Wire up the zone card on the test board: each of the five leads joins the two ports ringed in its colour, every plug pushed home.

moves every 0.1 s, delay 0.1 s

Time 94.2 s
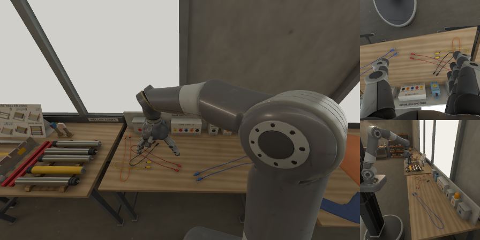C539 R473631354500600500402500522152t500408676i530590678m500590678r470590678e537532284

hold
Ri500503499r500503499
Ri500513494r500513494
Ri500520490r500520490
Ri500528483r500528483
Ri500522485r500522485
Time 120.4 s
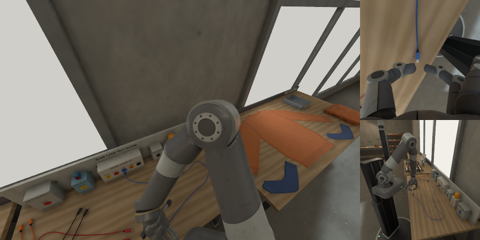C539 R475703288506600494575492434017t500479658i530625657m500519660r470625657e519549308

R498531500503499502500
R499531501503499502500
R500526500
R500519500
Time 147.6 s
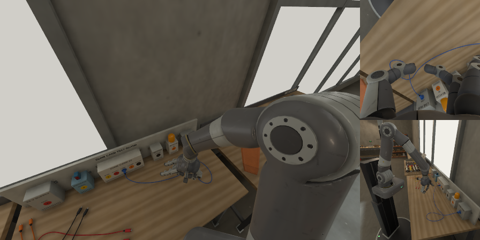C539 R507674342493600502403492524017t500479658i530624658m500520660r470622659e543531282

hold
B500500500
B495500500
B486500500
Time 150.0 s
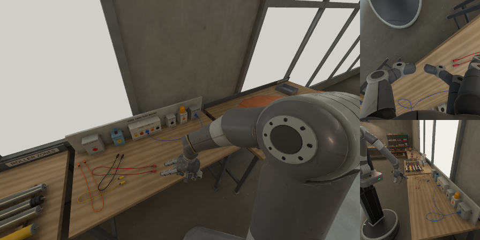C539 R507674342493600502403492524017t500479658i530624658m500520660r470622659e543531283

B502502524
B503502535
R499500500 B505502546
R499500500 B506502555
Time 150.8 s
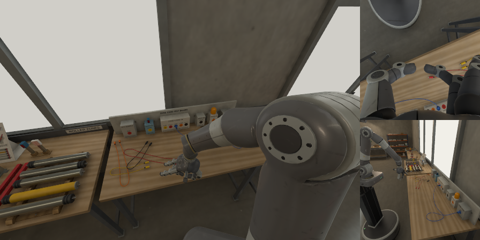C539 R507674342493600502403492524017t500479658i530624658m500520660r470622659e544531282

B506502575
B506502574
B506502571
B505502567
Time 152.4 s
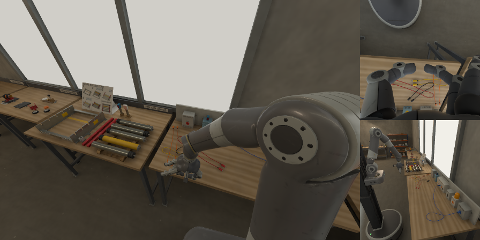C539 R507674342493600502403492524017t500479658i530624658m500520660r470622659e543531281

R500500501 B557500487
B561500488
B563499489
B565499490
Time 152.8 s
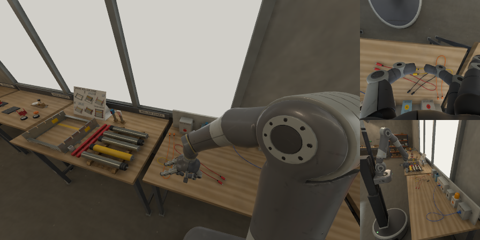C539 R507674342493600502403492524017t500479658i530624658m500520660r470622659e542531279

B564498492
B560498493
B554498495
B547498496
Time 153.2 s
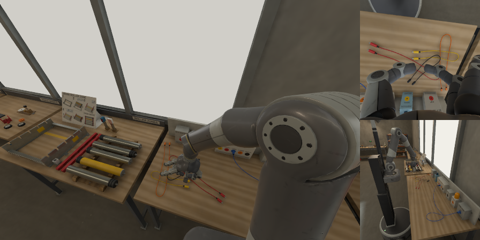C539 R507674342493600502403492524017t500479658i530624658m500520660r470622659e542531279

B539498497
B529498499
B518498501
B508498502
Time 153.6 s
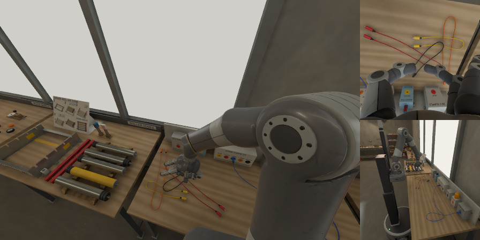C539 R507674342492600501403492524017t500479658i530624658m500520660r470622659e543531281

hold
hold
hold
hold
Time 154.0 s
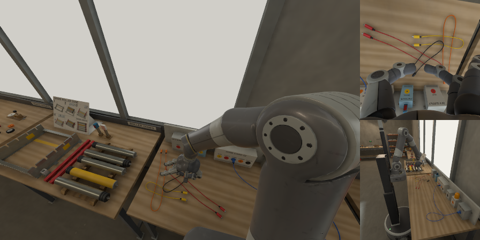C539 R507674342493600502403492524017t500479658i530624658m500520660r470622659e543531283

R495501509501499500500 B500500500
R488502519502497500500
R482506529502496500500
R479510536503495500500
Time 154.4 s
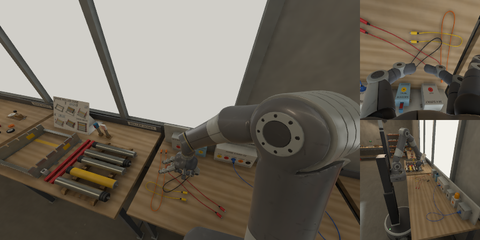C539 R504675348493600503403492521017t500479658i530624658m500520660r470622659e542533286

R477513540503495500500
R476514542504495501500
R475515543504495501500
R475515543504494501500
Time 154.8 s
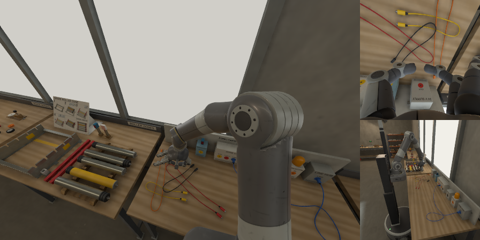C539 R493681366492599507401491513017t500479658i530624658m500520660r470622659e539541302

R475516543504494501500
R476516544504495501500
R477516544505495501500
R477516543505495501500
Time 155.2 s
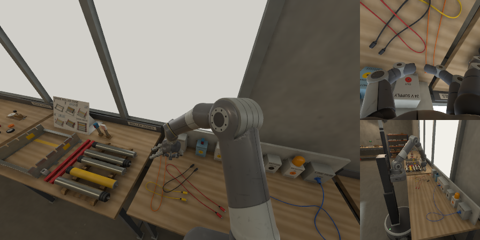C539 R482688386490599510401490505017t500479658i530624658m500520660r470622659e534553316

R478516544504495501500
R479517544504495501500
R483517540504496502500
R488516536503496502500
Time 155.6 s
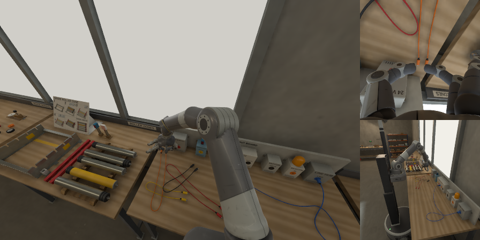C539 R473695405489598514401489497017t500479658i530624658m500520660r470622659e528568328

R495513530
R499511523502499501500
R501506512
hold
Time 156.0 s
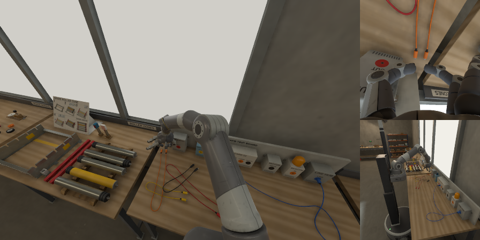C539 R470701416487598516401488493017t500479658i530624658m500520660r470622659e526580335

R501499500501500500500
R500500500
R500502500500501500500
R500509498497506499500
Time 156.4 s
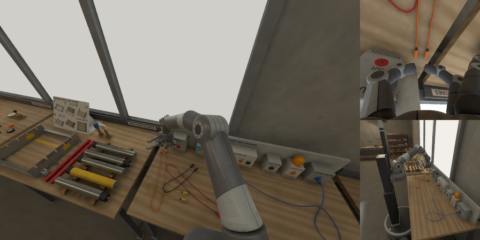C539 R471701417487598516401488493017t500479658i530624658m500520660r470622659e526581336

R501517497494512498500
R500523496493514498500
R500525496492514499500
R501526497492514499500
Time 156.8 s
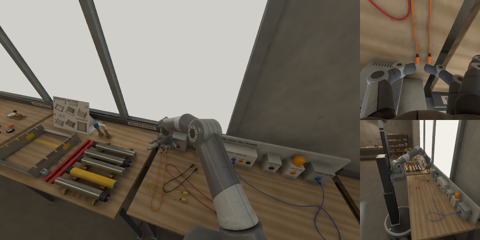C539 R471709415491599509401490512017t500479658i530624658m500520660r470622659e522587337

R501527499493513500500
R500524499496508500500
R500518499499503500500
R500511500
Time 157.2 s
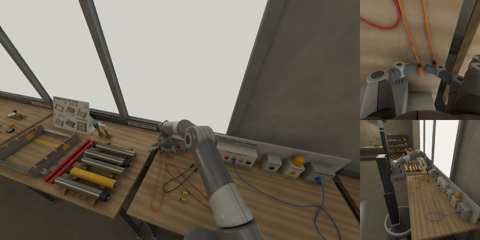C539 R471720414493600502404493528017t500479658i530624658m500520660r470622659e518598340

R500507500
R500505500
hold
hold
